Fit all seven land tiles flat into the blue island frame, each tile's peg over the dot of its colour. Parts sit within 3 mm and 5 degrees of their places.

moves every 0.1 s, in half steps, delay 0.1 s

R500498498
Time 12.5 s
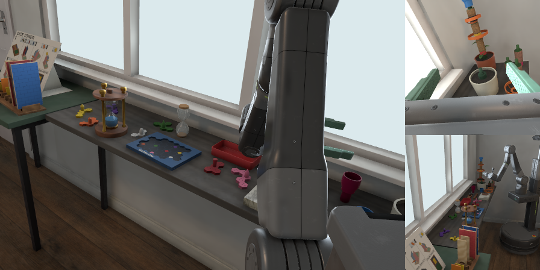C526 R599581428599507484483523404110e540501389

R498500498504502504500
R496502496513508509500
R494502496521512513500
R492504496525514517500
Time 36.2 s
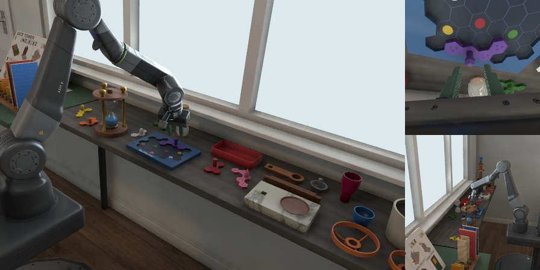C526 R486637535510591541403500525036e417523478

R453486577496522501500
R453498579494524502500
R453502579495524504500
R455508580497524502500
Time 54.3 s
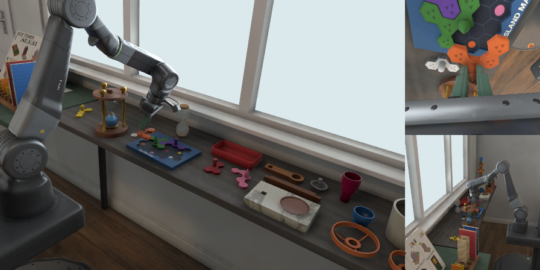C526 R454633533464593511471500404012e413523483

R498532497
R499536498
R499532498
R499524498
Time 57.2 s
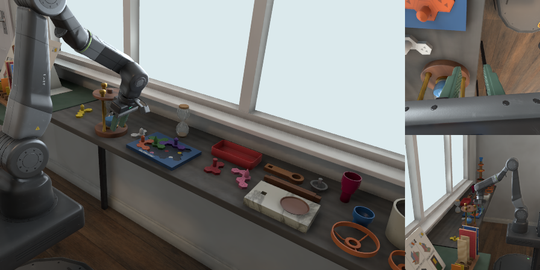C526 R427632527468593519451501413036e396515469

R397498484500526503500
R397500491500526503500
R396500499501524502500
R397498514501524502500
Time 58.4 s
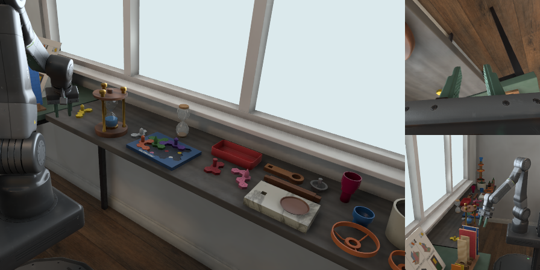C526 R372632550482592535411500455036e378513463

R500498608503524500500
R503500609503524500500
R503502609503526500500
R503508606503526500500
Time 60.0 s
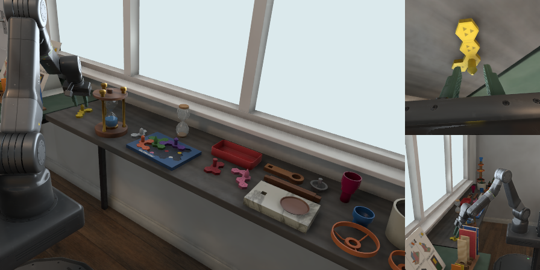C526 R371644604498591541400500494036e370531508

R501512504
R501504502
hold
hold
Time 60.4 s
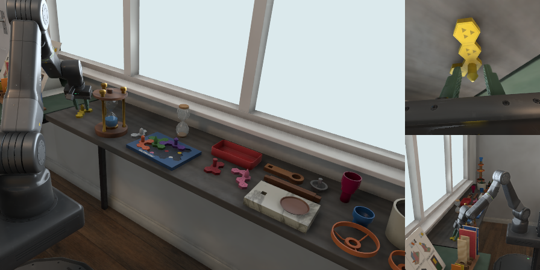C526 R371648605498591542400500494036e369533511

hold
R500498497500500500464
hold
hold
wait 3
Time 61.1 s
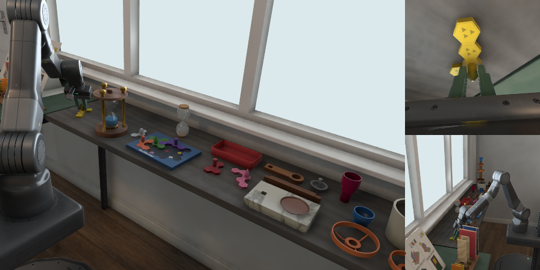C526 R371647605498591541400500494016e369533511

hold
hold
R500468497
R500434497
R502408496
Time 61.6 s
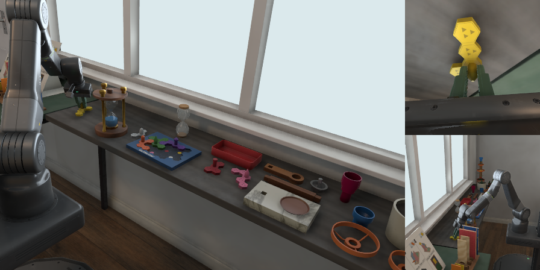C526 R371643605498591542400500494015e369532510

R505398496
R511392491
R517392487
R525396480500502500500
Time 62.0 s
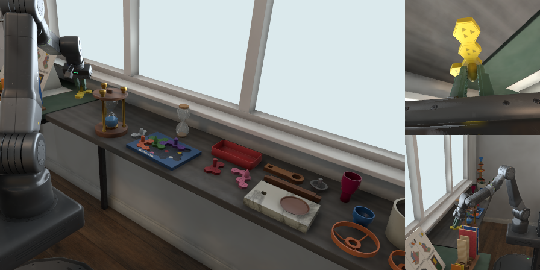C526 R373620604498591542400500494015e372525499

R533402474
R546408467500502500500
R557416459500504500500
R566428452
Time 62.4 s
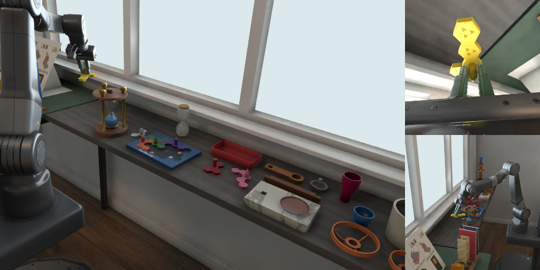C526 R382599598498591542400500496015e376520487

R574440448500504500500
R580454443
R583466441499504498500
R586476439499506498500
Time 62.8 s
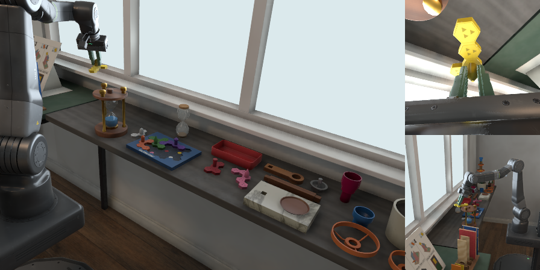C526 R398587586499591542400500498015e381515474

R588484437500506500500
R588492437500506500500
R588498437
R588498437499504498500
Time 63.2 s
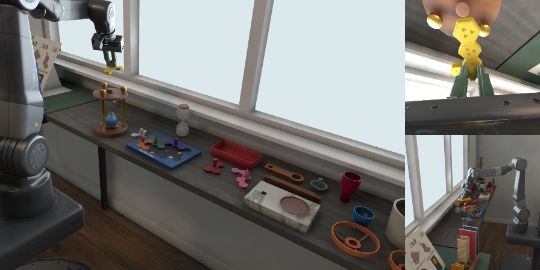C526 R418585573501591542400500502015e384513465

R588500437499506498500
R588500437500506500500
R588498437500506500500
R590498436
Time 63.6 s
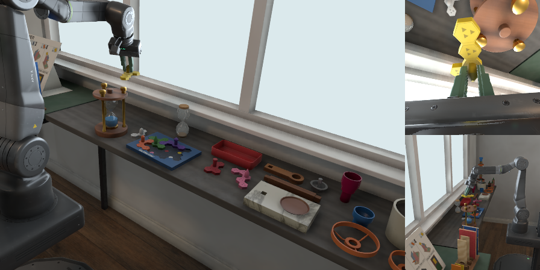C526 R438585559502591542400499506015e386513459

R588500437499504498500
R589502439499506498500
R589506439499506498500
R586514439500504500500
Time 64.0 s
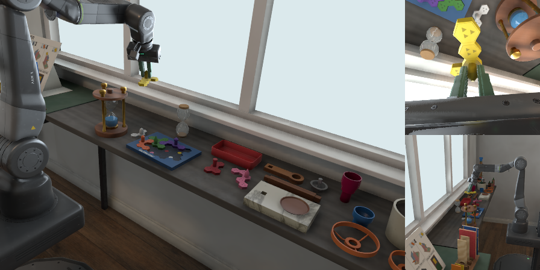C526 R458585545504591542400500510015e388513458

R585522440500504500500
R582534442499506498500
R577548446
R568562450500504500500
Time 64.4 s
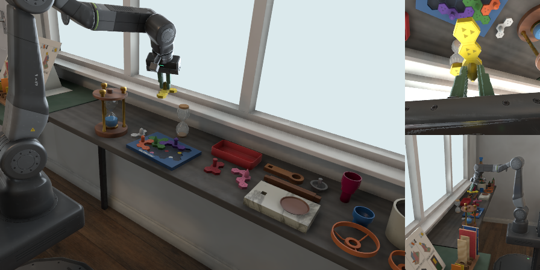C526 R476591532505591541401500513015e395514461

R558574458500504500500
R549586465499504498500
R536594472
R525598480
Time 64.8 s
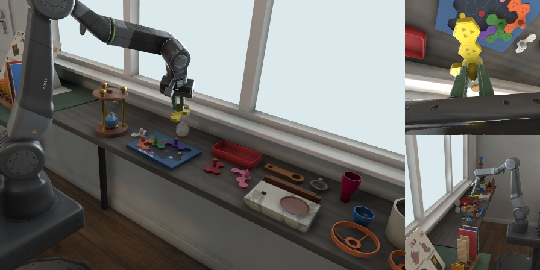C526 R489609523506591541401500515015e406517465

R517600487
R508588491500502500500
R502570496
R499538498
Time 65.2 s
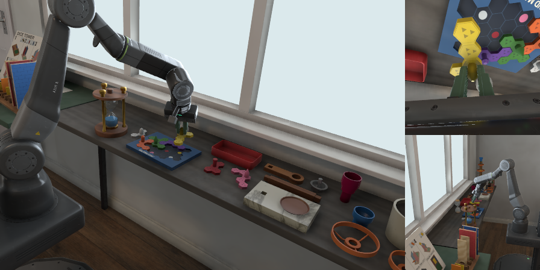C526 R493630521506591541401499516015e417521470

hold
hold
hold
R497498500
hold
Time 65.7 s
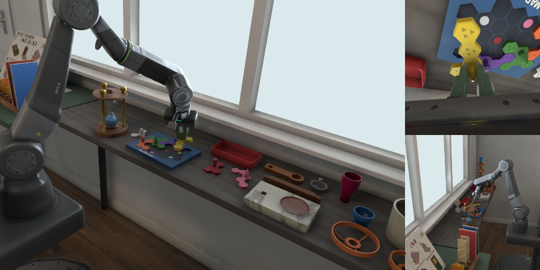C526 R493633521506591541401500516015e420522472

R496498501
hold
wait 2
R497514500
R497530500
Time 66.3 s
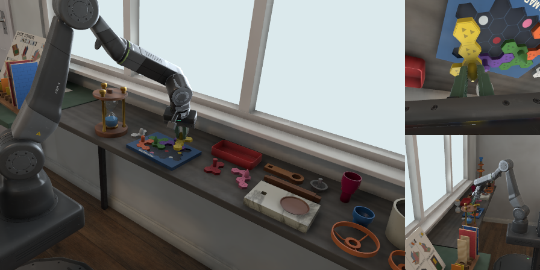C526 R492633521506591541401500516015e420522472

R497536500
R499532498
R499524498
R497516500
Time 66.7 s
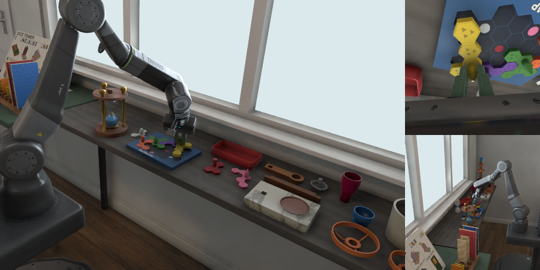C526 R492641521506591541401500516015e423524474

R497512500
R499510498
R499510498
R500510500
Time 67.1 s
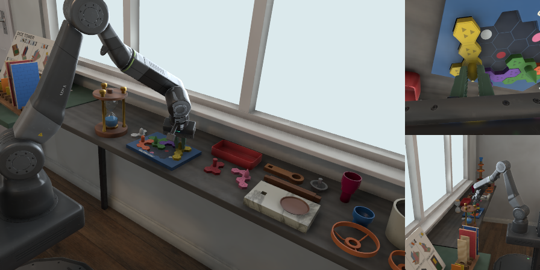C526 R492644521506591541401500516015e425525475

R500506500
hold
hold
R497500500500500500521
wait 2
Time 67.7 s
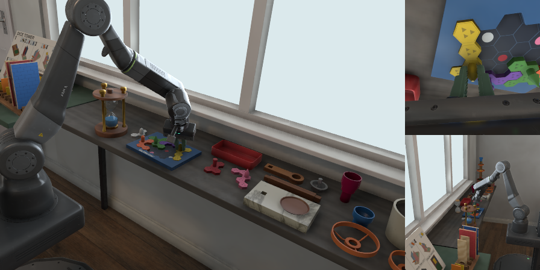C526 R493646521506591541401500516015e426526475

hold
hold
hold
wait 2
R500468497
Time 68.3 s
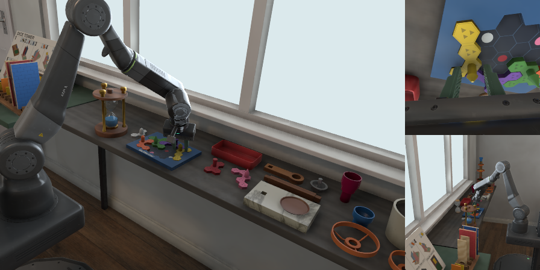C526 R492646521506591541401499516036e426526475

R508442494500498500500
R530438477498492501500
R558452458497486500500
R577472446497482500500
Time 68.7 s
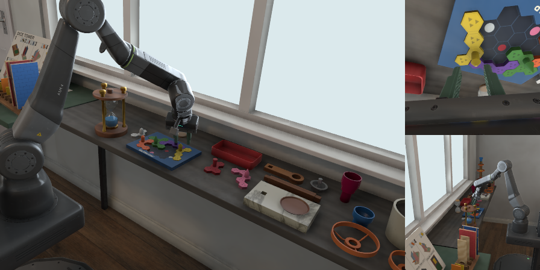C526 R494638520505591541401499514036e424524472

R583488441497480500500
R585498440497478500500
R583500441497478500500
R583500441497480500500
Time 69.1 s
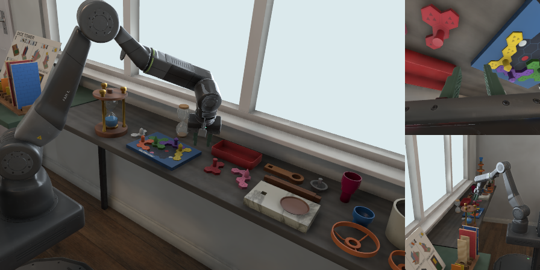C526 R514632506499592539400499498036e436530469

R585498440496480498500
R583498441496480498500
R585500443497480500500
R585504443499480498500
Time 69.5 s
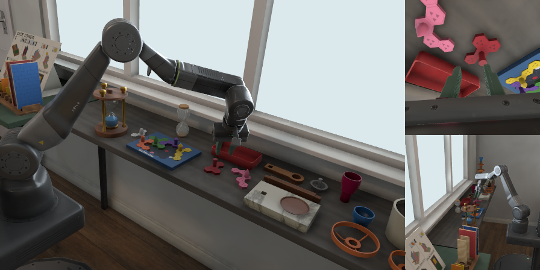C526 R533633493493593536402499482036e452541466

R581512448498480497500
R563524464498484497500
R542532483499490498500
R519520495
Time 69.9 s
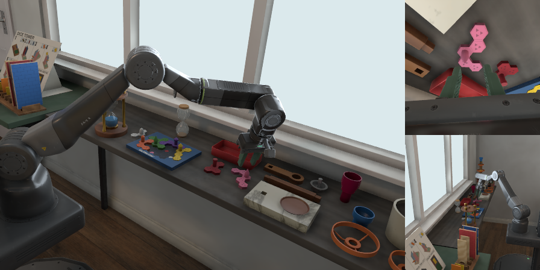C526 R551636482488594533405500468036e467557463

R504506499499498498500
hold
hold
R495512509
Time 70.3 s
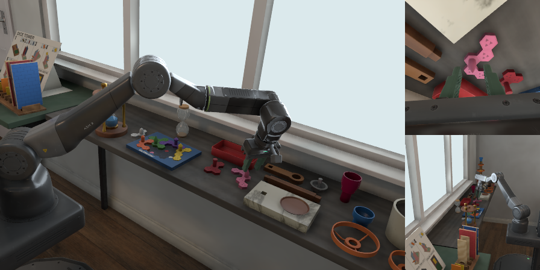C526 R554639481488594532406500465036e470561463

R492528516
R492532519
R491528517
R491520512
